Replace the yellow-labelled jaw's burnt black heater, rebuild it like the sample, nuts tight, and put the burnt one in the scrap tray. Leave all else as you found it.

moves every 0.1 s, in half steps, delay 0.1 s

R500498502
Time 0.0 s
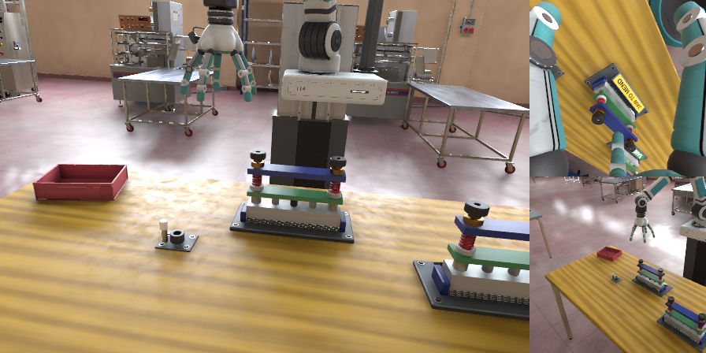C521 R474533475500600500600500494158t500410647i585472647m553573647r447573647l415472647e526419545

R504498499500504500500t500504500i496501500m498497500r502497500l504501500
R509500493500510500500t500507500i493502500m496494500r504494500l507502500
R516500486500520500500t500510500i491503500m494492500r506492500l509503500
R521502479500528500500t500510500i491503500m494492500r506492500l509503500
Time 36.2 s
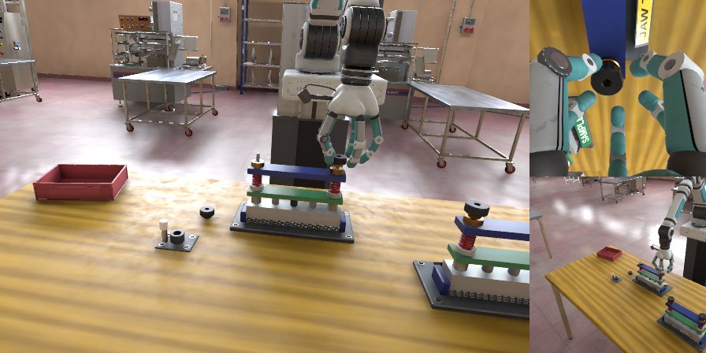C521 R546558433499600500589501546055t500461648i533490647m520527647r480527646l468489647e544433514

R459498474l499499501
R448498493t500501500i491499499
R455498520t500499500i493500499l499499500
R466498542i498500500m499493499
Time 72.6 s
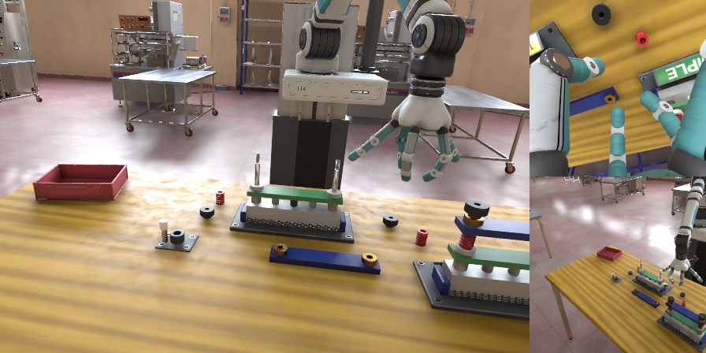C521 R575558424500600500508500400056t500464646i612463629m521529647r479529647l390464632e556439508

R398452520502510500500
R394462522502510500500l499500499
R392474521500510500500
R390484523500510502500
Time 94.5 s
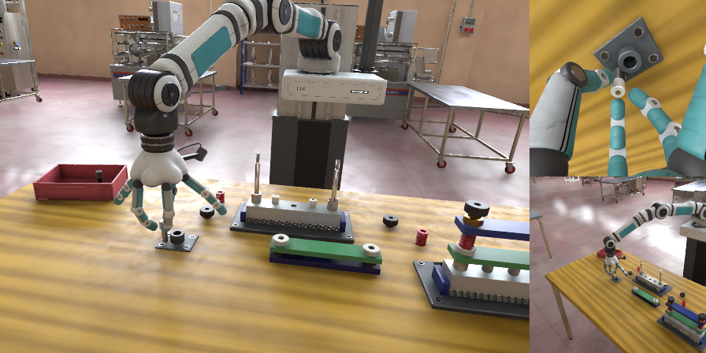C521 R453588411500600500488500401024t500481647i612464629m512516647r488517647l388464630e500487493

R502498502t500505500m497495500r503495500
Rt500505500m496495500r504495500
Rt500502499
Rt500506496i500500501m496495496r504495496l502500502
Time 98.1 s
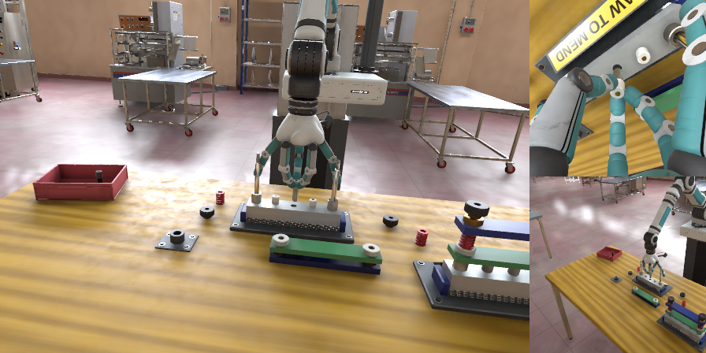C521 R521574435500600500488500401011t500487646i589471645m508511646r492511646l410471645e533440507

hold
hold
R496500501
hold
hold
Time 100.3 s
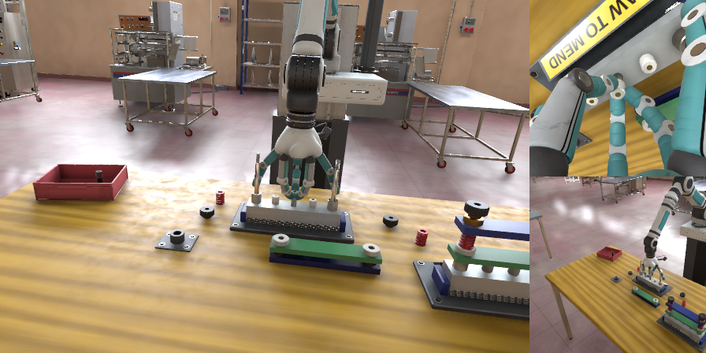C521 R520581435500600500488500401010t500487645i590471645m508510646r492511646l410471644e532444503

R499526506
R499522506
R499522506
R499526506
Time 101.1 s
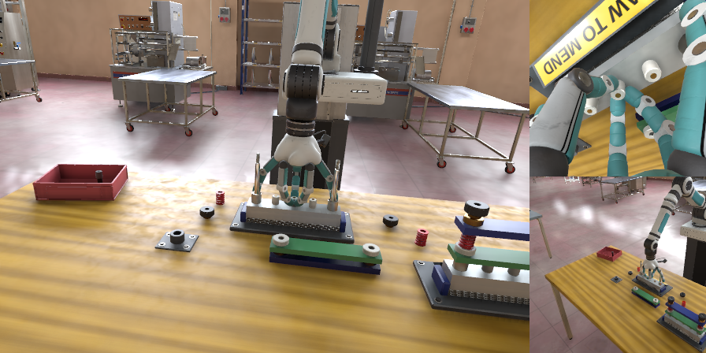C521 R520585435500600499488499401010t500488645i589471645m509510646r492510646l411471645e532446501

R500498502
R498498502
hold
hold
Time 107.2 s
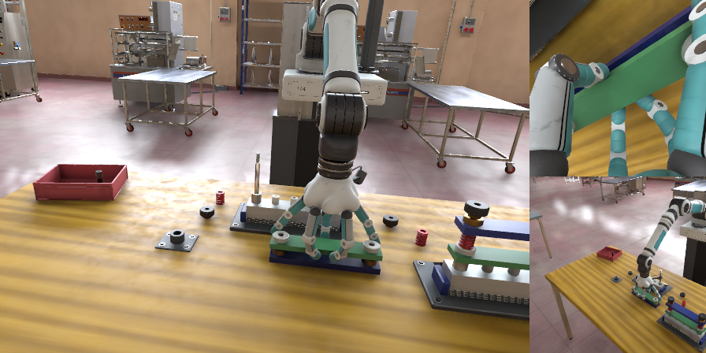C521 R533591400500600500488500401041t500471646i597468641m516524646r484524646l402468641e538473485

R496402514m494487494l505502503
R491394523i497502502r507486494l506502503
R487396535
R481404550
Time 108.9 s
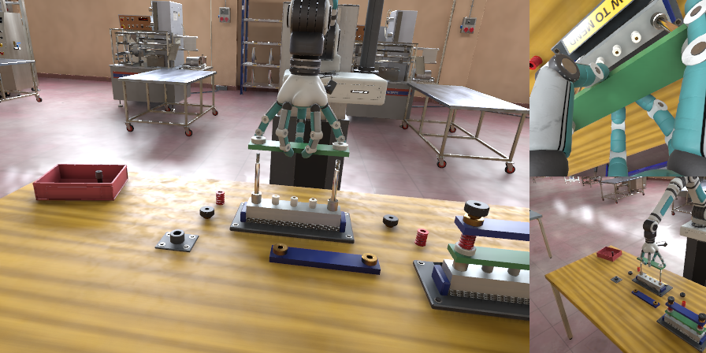C521 R520554434500600500488500401042t500471646i594469643m517524646r484524647l408469643e534432516

R500506502
R500514502t500516493m494487494r505485493
R500522502
R498524502
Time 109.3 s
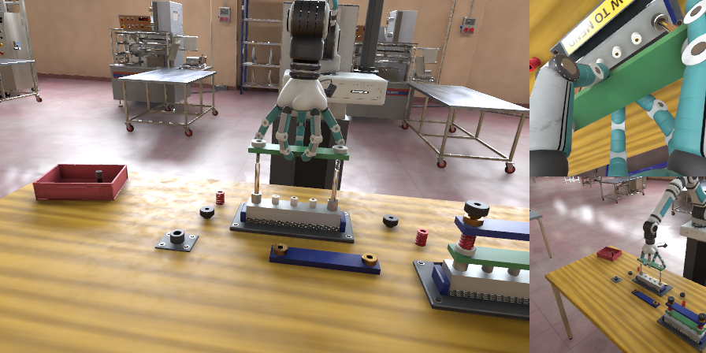C521 R520557434500600500488500401042t500471646i594469643m517524646r484523647l408469643e534432515

R498526502
R499528504
R499542504
R500556502
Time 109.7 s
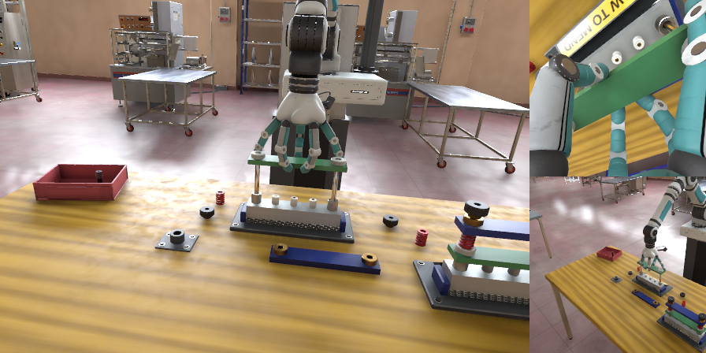C521 R520564434500600500488500401041t500471647i594469643m517524646r484523647l408469643e533435512

R498566502
R498562502
R500548502
R500530502
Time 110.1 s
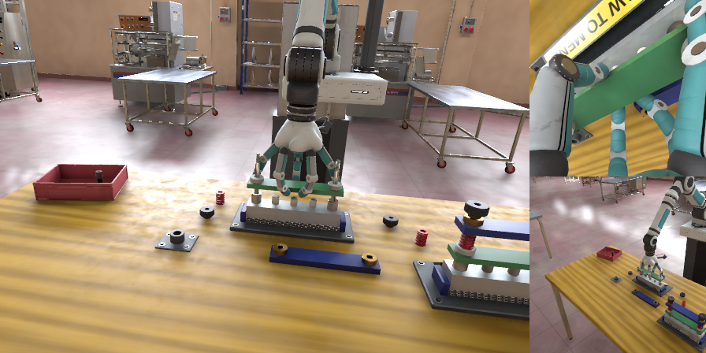C521 R520578434500600500488500401042t500471647i594469643m517524646r484523647l408469643e532442505

R500512502
Rm495486494
hold
hold
R500500502t500512495m496490496r504489495
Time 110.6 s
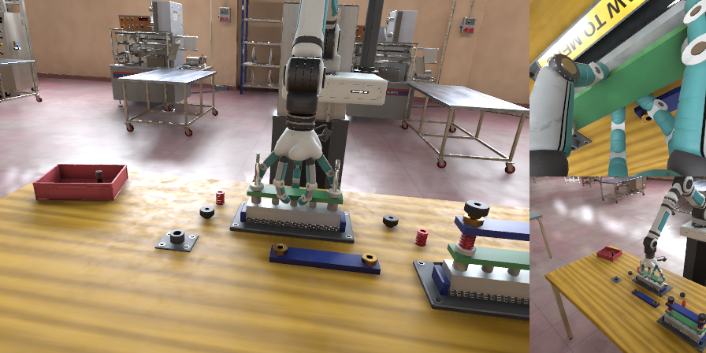C521 R520581434500600500488500401042t500471647i594469643m517523646r484523647l408469643e532444503

Rt500504499i499500500m499497499r501496499l501501500
Rt500499500i500501500m500501500r500501500l501500500
R498500502i500501500l500500501
Rm501500500r499500500l500500501
Rt500499500m501500500r499500500l500501500
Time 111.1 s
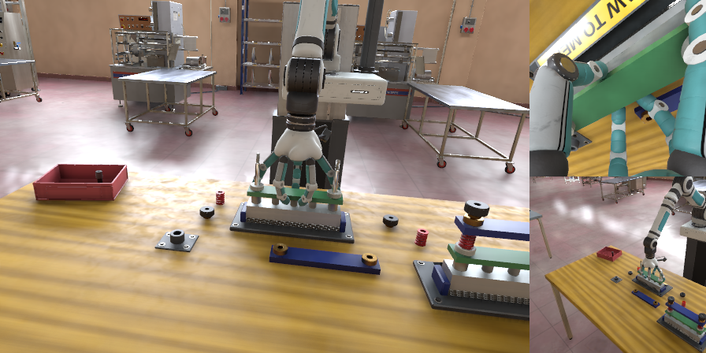C521 R520582434500600500488500401045t500469647i594468643m517525647r484525647l407468643e532444503

R500498502t500497500m502502500r498502500l499500499
R500494502t500494499i506498496m504504499r495505499l494499496
R500474502t500496499i513497492m504504499r495505499l489498493
R498452502t500498500i514496491m502502500r497503500l485496490
R498428502i512497491r499500500l487496491
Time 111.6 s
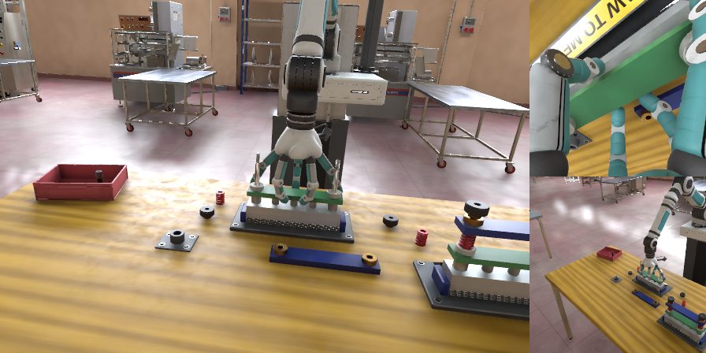C521 R520580434500600500488500401055t500464646i599467640m521528646r480529646l402467640e532443504

R499412504l491497493
R500402502i504499496l495499496
R504404501i503499497
R525410497500496500500i504499496
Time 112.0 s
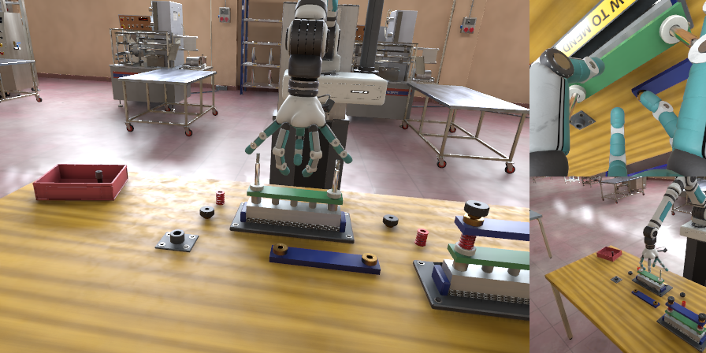C521 R520562434500600500488499401056t500464647i610464632m521529647r478529646l389463631e534434512

R549420493502492500500i504499496
R577442486502490500500
R595466483500490498500
R603486482500490498500
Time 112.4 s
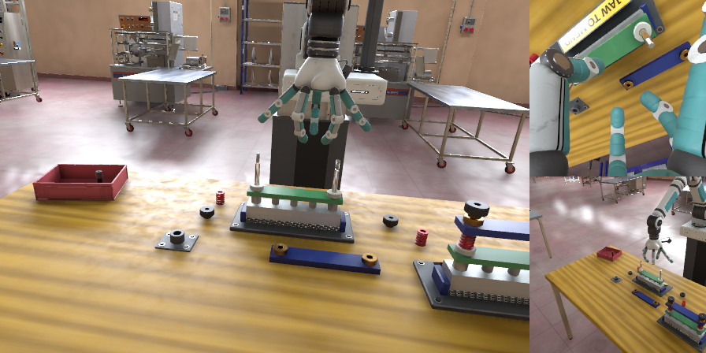C521 R530545432499600500493500400056t500464647i610465632m521529647r478529646l387463629e539429519

R605498482500490500500
R603514482500490500500
R601522482498490498500
R597536483500490498500
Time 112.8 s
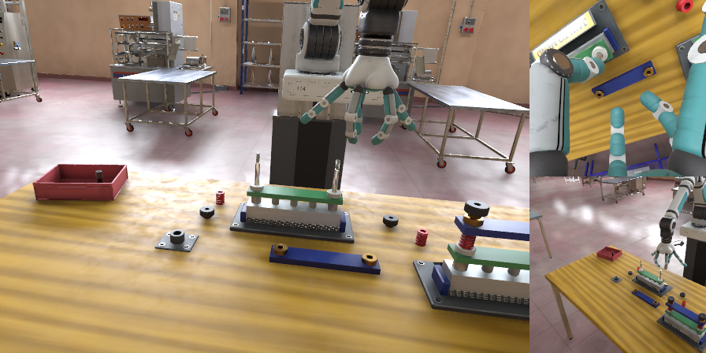C521 R553545428499600500500500400056t500464647i610465632m521529647r478529646l387463629e547431516

R593544485500490498500
R587556486498490498500
R579566487498492500500
R566578489498492500500
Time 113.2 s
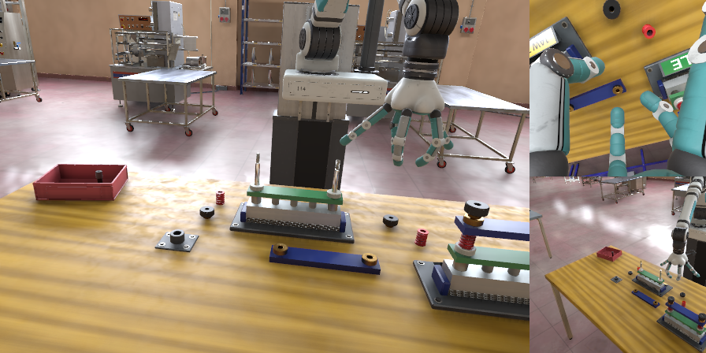C521 R574555424500600500508500400056t500464647i610465632m521529647r479529646l387463629e556438509

R554588491498490498500
R539592495500490498500
R525590497500492500500
R512570500498494500500
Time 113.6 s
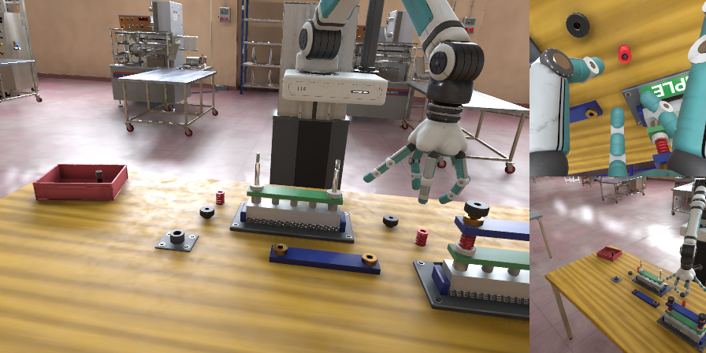C521 R587574422500600501515501401056t500464647i610465632m521529647r479529646l387463629e564450500

R502546500498496498500
R498520502
R497504504
hold
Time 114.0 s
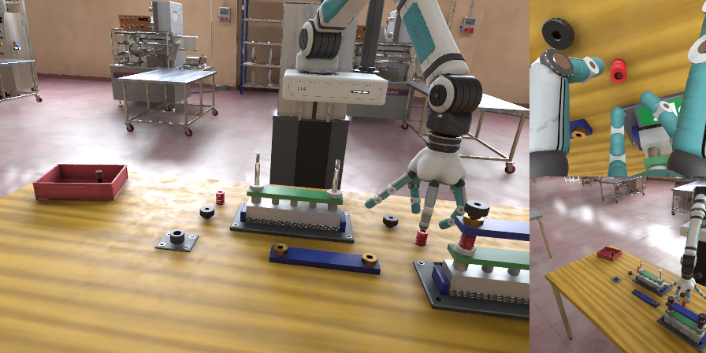C521 R589585421500600500518500402056t500464647i610465632m521529647r479529646l387463629e566457496

hold
R498504502t500502500i503499497m499499500r501499500
R498512502t500505500m497496500r503496500
R500516502t500509500m495493500r505494500
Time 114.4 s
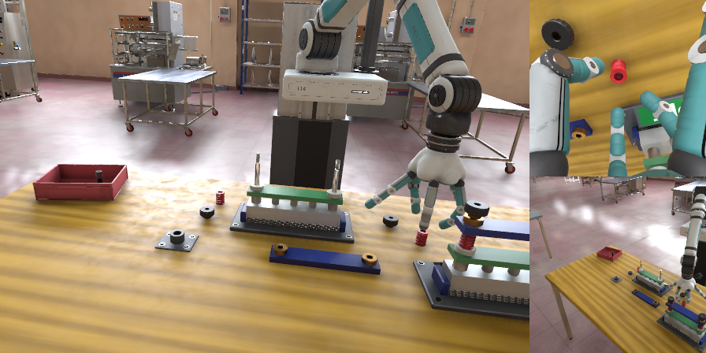C521 R589586422500600500518500402055t500465647i610465632m521529647r479529646l387463629e566457496

R500514502t500505500m497496500
R500514502t500505500m497496500r503496500
R498514502t500502500m499499500r501498500
R498514502t500505498i502499498m497497499r502497499
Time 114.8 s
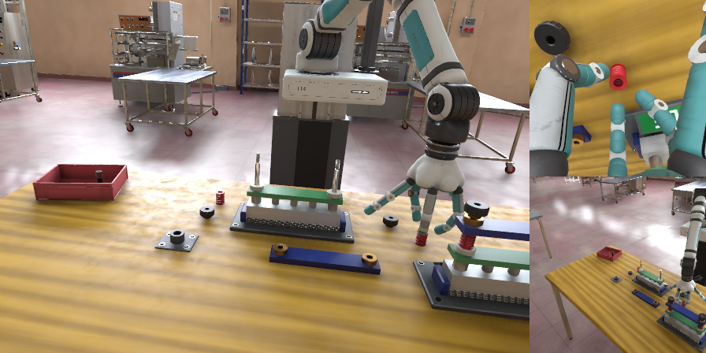C521 R589590422500600500518500402041t500472647i610464632m517523647r483523647l387463629e566459495

R500514502t500501500m499499500r501499500
R500514502t500502499m499499499r501499499
R500514502t500507497i500500499m496495497r504495497l502501502
R498514502t500499500i502499498m501500500r500501500l500500499
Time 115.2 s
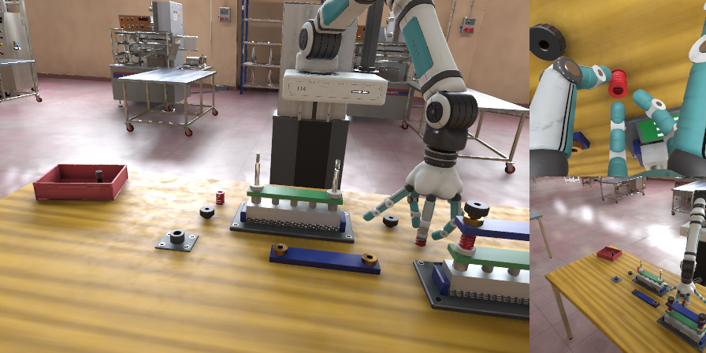C521 R589593422500600500518500402036t500475646i610464631m515521646r484521646l387463629e567461494

R500514502t500503499i501499498m498497499r502497499l501500501
Rt500507496i499500500m496494497r504494497l504501503
Rt500513494i496502503m493490495r507490495l506502505
Ri495502504l506502505
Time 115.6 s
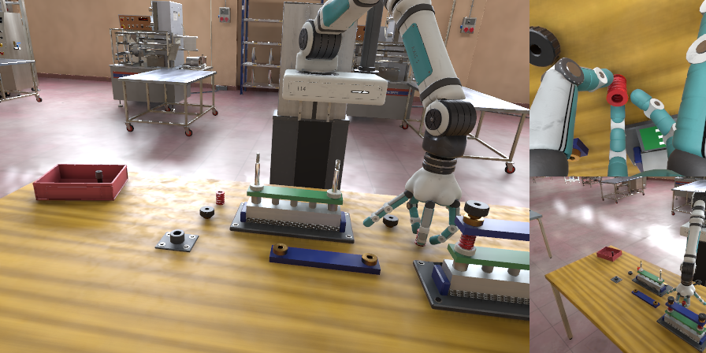C521 R589596422500600500518500402026t500480644i608465634m513518644r487518644l389464631e567463493

Rt500491505i504499496m504506504r496505504l495499496
Rt500488506m505507505r495507505
R498498502t500488505i508497493m505508504r495507504
Rt500497501i510497491m499500501r500500501
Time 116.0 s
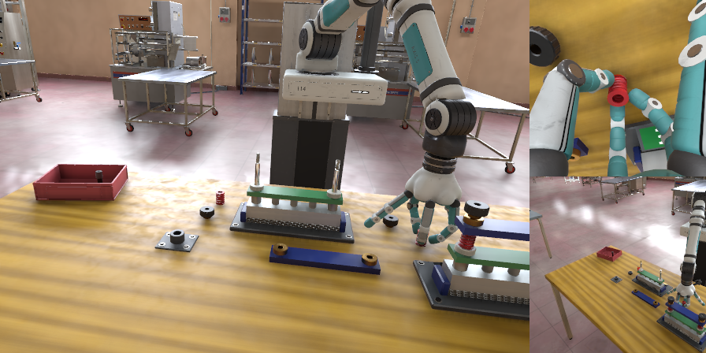C521 R589596422500600500518500402030t500477646i603467638m514518646r486518646l389464631e567463493

R498500500t500502499i509497492m496495499r504495499
hold
Rm497495499r504495499
Rm497496500r503496500
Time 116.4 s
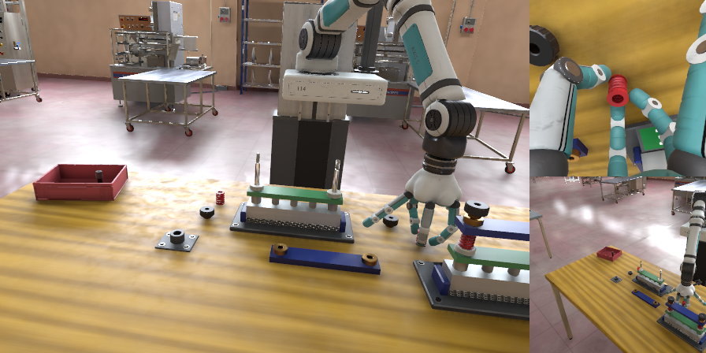C521 R589597421500600500518500402029t500475647i609464632m512517647r488517647l387464629e567464492

Rm497496500r503496500
Rm497496500r503496500
Rm497496500r503496500
Rm497496500r503496500
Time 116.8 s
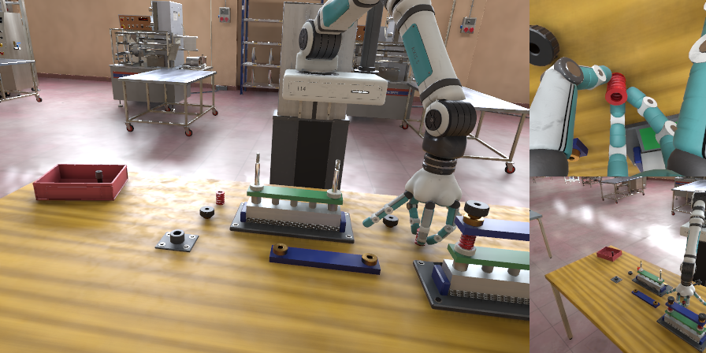C521 R589596421500600500518500402022t500475647i611464631m509513647r491513647l387464629e567464492

Rm497495500r503495500
R498486502m499498499r501498499
R498462502t500505498i501500499m497497497r503497497l501500501
R495434503500502500500t500510495i498500501m495495495r505495495l504501503
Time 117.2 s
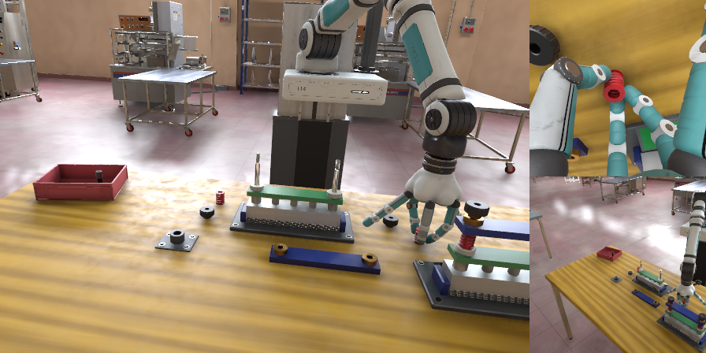C521 R589596421500600500518500402017t500474647i611464631m508510648r492509648l387464629e567463493

R491410505500506500500t500513494i495502504m494493494r506493494l507502506
R481398505500510500500t500511495i494502505
R469396508500512500500i496501503m495493495r506493495l506502505
R454404512500514500500i498501502l506502505
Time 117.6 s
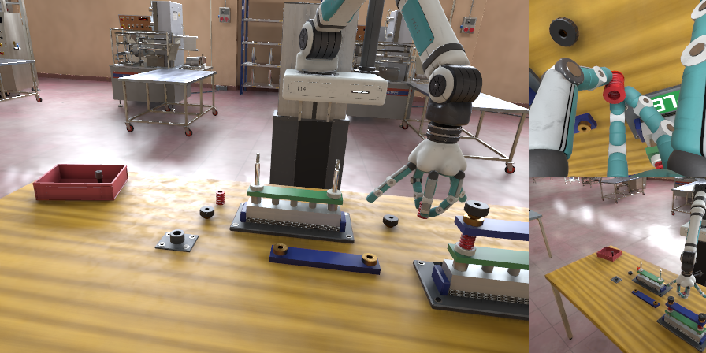C521 R587578422500600500514500401015t500477646i603467638m507509646r493509646l393465634e564452499

R441410516500514500500l506502505
R427422518502512500500l506502504
R416434521502512500500i499500500l503501502
R408448524500512500500
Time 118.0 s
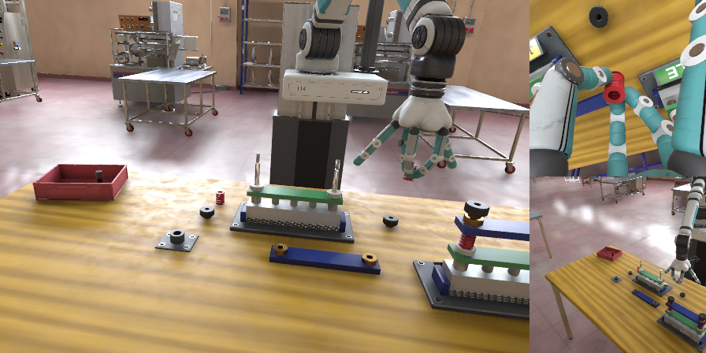C521 R575559425500600500504500400015t500477646i601468640m507509646r493509646l400468640e557439508

R402458525500512500500i498500501l503501502
R399472526500512502500i495502503
R402488525502512502500
R418502521502510500500
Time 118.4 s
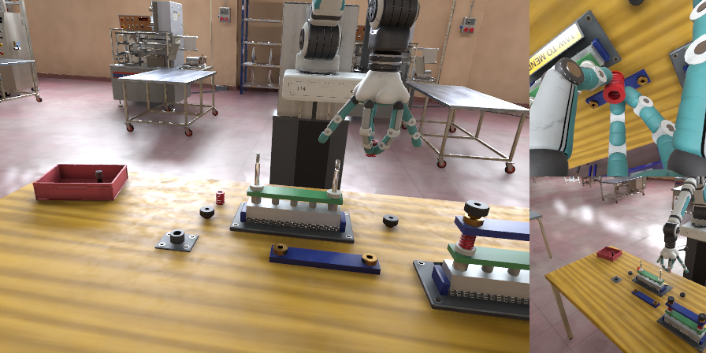C521 R554550429500600500494500400015t500477646i598468641m507509646r493509646l403469642e547432515

R443512514500508500500i497501502
R471512508
R489506505500502502500
hold
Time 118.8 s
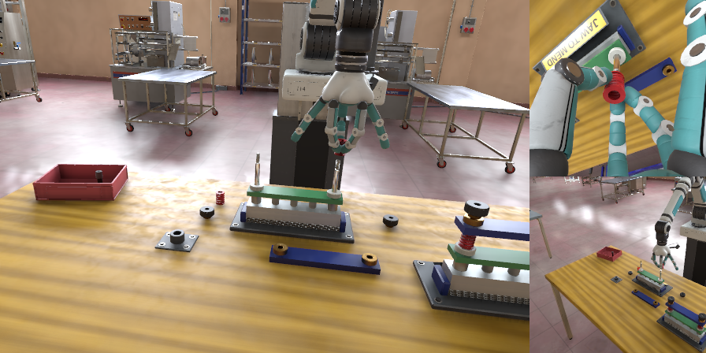C521 R542552432500600500489500401015t500477646i594470644m507509646r493509646l404469642e543431516

hold
hold
R498500498
R499504496
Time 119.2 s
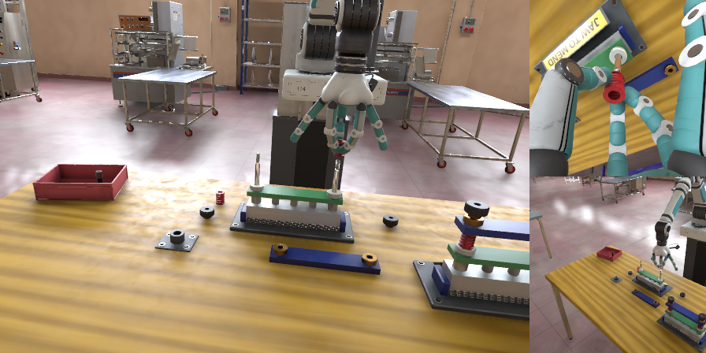C521 R541552432500600500488500401015t500477646i593470644m507509646r493509646l404469642e543431516

R501512496
R500522500
R498536502
R497550504
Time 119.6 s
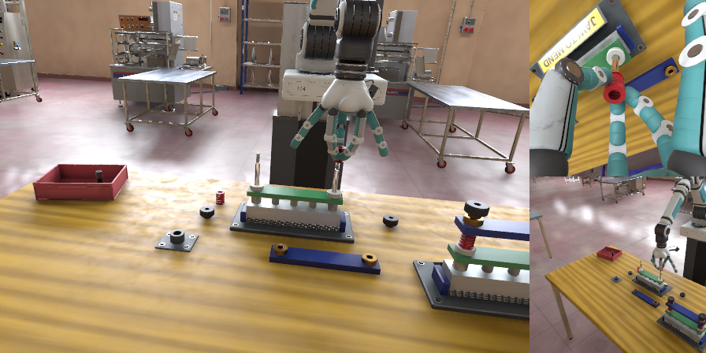C521 R542556431500600500488500401015t500477646i593470644m507510646r493509646l404469642e543433514

R499556504
R499556504
R499544506
R499530504
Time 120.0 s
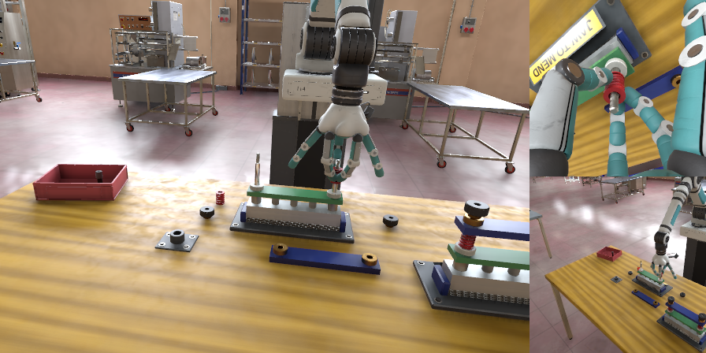C521 R541569431500600500488500401015t500478646i593470644m506510646r493510646l404469642e543437508

R501514504
Ri501499499m496491496
hold
hold
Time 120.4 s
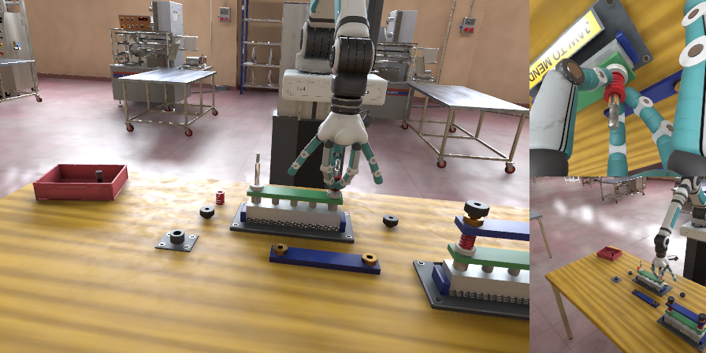C521 R541571431500600500488500401015t500478646i593470644m506510647r492510647l404469642e543439506

R499502504i499501500m496491495
R499504504
Ri498501501r507492494
R499500504i497501501
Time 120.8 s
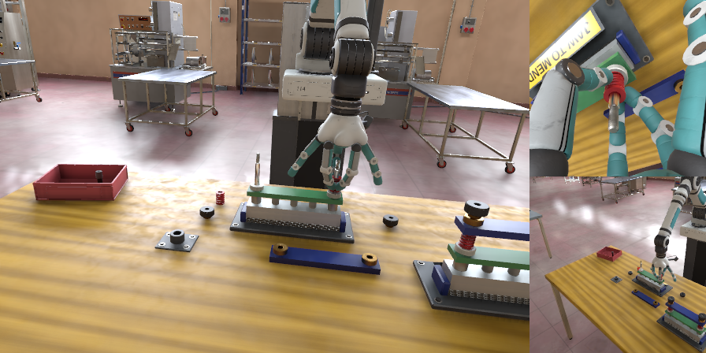C521 R541572431500600500488500401015t500478646i592470644m506510647r492510647l404469642e543440506

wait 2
R501500504t500507497m497493496r505494496
Rt500502499i501500500m499498499r502498499
Rt500499500m500501500r500501500
Rm501500500
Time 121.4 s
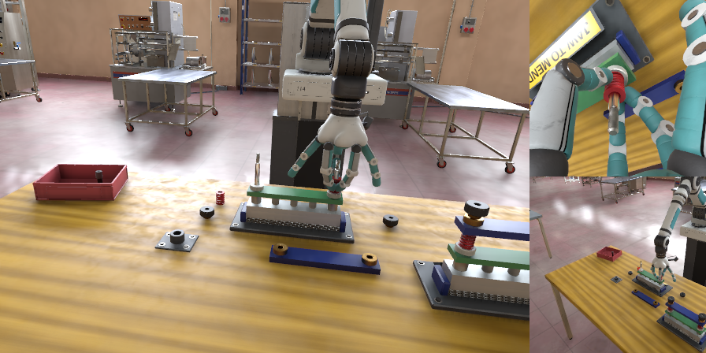C521 R541573431500600500488500401016t500477646i590471645m507511647r492510647l404469642e543440506

Rt500499500m501500500r500500499
Rt500499500m501500500r500500499
Rt500497500m502502500r499502500
R497492504t500494500i507497496m506507499r495507499l494498496
